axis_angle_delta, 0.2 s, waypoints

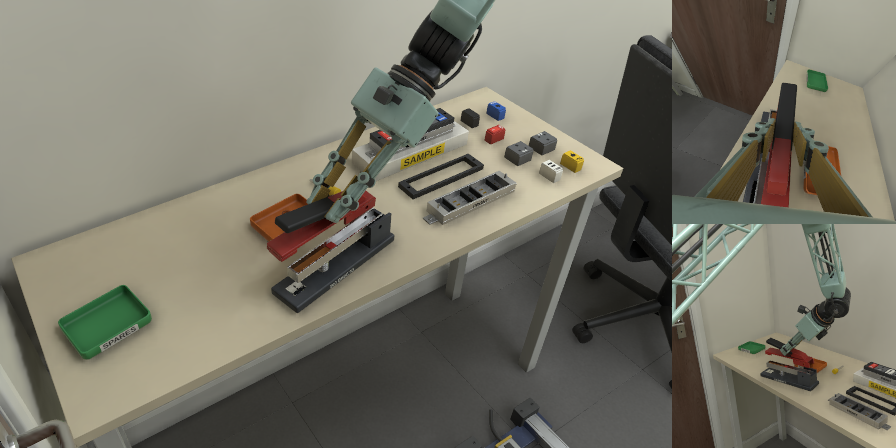R 790 440 151, -7 73 -68, 97 20 11, 35. Base. Camera 68 878 842, 64 -40 -66, -53 -85 0

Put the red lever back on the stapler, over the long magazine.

position: -1.7 -0.8 -0.5; rotation: 0.11 0.34 0.93 1.7; gripper: 0.0
base: 0.0 0.0 0.0
